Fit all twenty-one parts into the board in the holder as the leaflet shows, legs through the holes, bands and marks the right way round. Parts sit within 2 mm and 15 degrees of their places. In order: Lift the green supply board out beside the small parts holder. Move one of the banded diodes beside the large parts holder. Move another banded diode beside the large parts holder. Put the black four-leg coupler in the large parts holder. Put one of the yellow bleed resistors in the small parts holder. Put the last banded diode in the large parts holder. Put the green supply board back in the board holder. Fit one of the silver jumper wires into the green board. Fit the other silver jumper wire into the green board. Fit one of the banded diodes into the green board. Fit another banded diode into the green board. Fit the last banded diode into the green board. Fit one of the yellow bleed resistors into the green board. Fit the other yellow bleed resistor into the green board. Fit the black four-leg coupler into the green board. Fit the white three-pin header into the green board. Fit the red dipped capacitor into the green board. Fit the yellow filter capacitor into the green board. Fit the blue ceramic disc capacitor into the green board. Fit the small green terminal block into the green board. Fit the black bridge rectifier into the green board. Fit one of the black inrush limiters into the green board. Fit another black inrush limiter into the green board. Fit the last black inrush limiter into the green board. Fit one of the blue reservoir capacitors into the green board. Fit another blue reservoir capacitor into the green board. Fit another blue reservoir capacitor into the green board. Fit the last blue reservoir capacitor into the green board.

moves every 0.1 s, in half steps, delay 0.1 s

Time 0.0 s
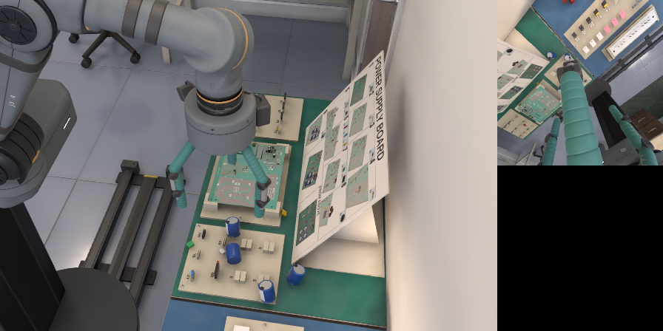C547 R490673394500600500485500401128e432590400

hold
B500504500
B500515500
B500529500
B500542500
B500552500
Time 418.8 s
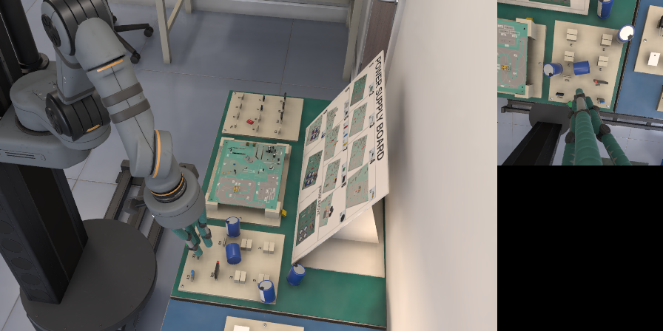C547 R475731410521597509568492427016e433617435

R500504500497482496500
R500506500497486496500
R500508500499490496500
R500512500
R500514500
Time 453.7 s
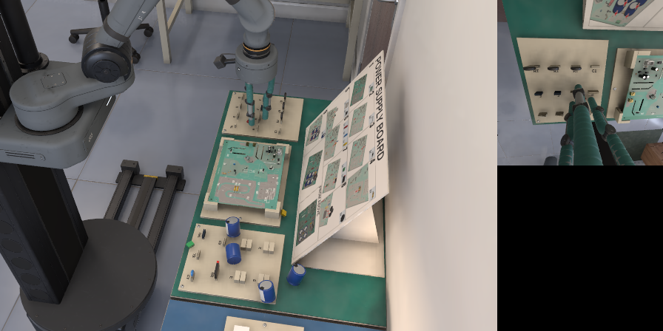C547 R504737515500600500556500417033e461623508

R498510498500498500500
R498510500
R500510500
R500508500
R500506500
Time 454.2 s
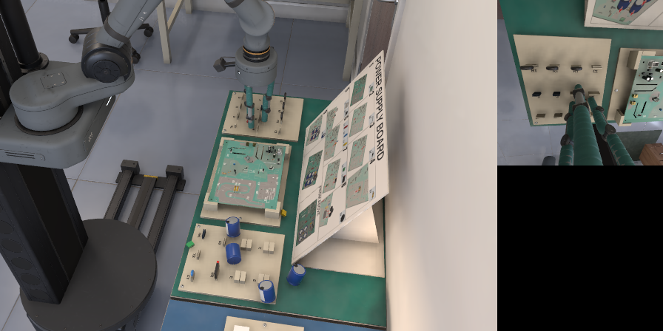C547 R504739515499600500558501418033e463624508

hold
R500500500
hold
hold
hold
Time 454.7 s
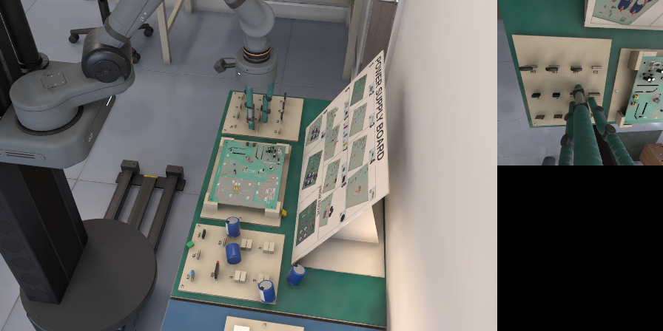C547 R504740515499600500558501418033e463624508

hold
hold
hold
R500502500
hold
hold
R500502500500500500492
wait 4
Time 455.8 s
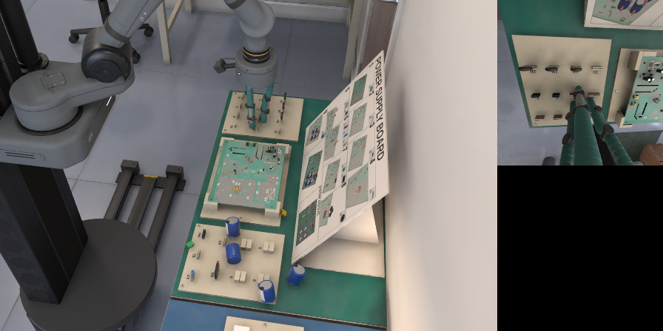C547 R504740515499600500558500418025e463624508

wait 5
R500500500500500500505
hold
hold
hold
R500502500
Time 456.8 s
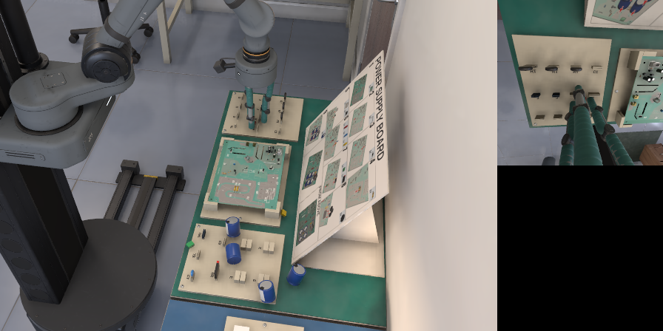C547 R504740515500600500558500418030e463624508

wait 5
R500488500
R500476500500502500500
R500474500499508496500
R500480498497514492500
R499486496496518488500
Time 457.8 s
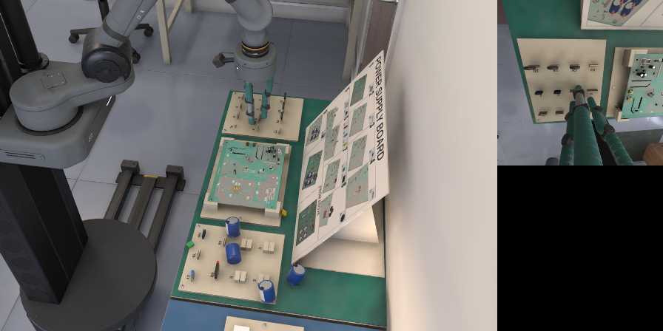C547 R504735515502600500554499416030e460622508

R499492496496522486491
R497496496496524486500
R497498496498524486500
R498500498498522486500
R497502496498518488500
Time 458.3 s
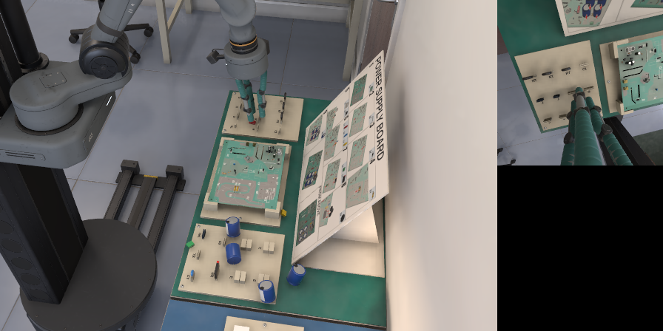C547 R504734513514599496534491406021e453619510

R497504496499516490500
R499506496499514492500
R500508500499510494500
R500512500499508496500
R500514500
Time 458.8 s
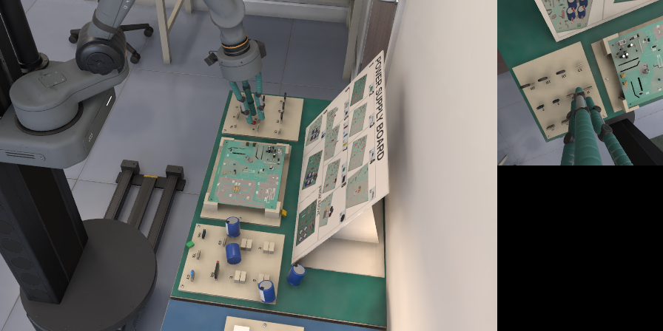C547 R503735513521597493521488403021e450618513

R500514500
hold
R500502500
hold
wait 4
R500500500500498500500
